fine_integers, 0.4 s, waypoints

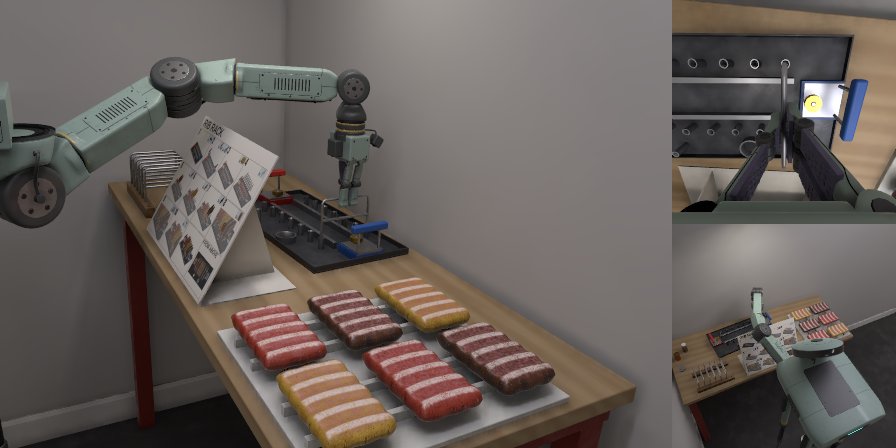R 869 21 105, 0 0 -100, 12 -99 0, 4. Base. Camera 272 -1135 505, 42 84 -34, 90 -43 5
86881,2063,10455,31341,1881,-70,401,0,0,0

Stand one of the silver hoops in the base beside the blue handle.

86885,2080,10255,31342,1875,-59,1801,3,-2,-1
